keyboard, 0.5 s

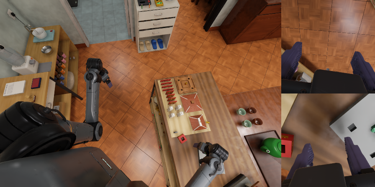R 422 887 -78, 0 100 0, 82 0 -57, 60. L -258 734 379, 0 100 0, 76 0 -65, 94. Base. Head 41 69. Camera 1762, 0 93 36, 100 0 0

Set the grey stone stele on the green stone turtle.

R> a64 r10 w50 e20
